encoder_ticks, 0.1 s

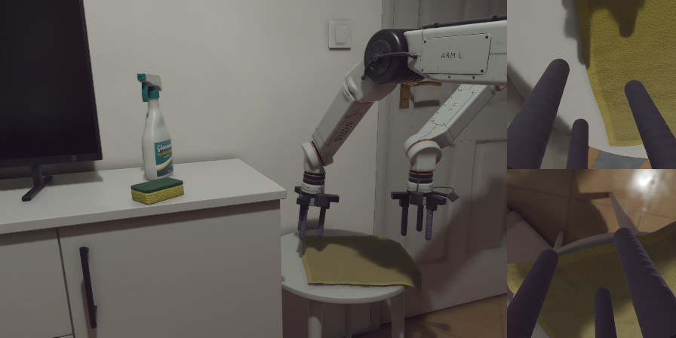R joints 106 30 40 106 80 54 -26, 536 -156 591, 0 0 -100, -98 18 0, 60. L joints 102 -14 4 54 3 -52 -5, 749 87 592, 8 9 -99, -65 -75 -12, 60. Torso joints 578. Camera 8 836 1020, 78 -58 -21, -60 -80 -3
3253,2388,2505,3251,2953,2666,1753,60,3205,1891,2099,2660,2080,1455,1990,60,578

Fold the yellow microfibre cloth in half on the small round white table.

3228,2375,2507,3227,2950,2655,1756,60,3172,1896,2094,2622,2079,1448,1987,60,578
